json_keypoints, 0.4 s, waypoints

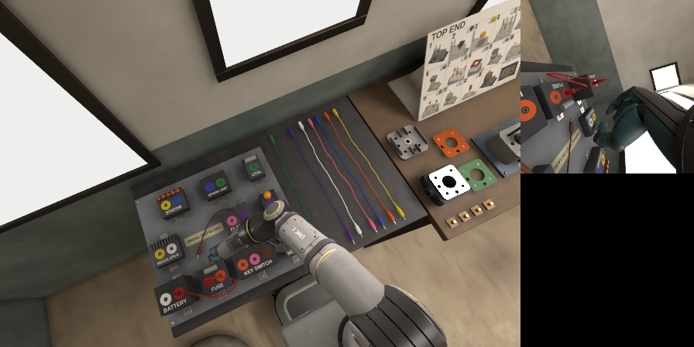R 425 231 151, 35 36 -86, -21 93 30, 9, tips 15 24 90, 14 55 92, 5 36 62. Base. Camera 282 130 901, 35 -11 -93, -45 -89 -6
{"arm": {"points": [383.5, 187.7, 254.7, 428.4, 217.7, 146.6, 422.3, 244.4, 155.3], "thumb": [14.5, 24.3, 90.3], "index": [14.4, 54.9, 91.9], "middle": [4.8, 36.3, 62.2]}, "base": [0.0, 0.0, 0.000]}

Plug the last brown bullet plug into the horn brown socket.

{"arm": {"points": [483.2, 294.6, 249.5, 481.7, 308.5, 129.5, 488.7, 335.4, 135.9], "thumb": [13.8, 23.6, 90.4], "index": [14.4, 54.4, 91.8], "middle": [5.2, 36.5, 62.1]}, "base": [0.0, -0.1, 0.000]}
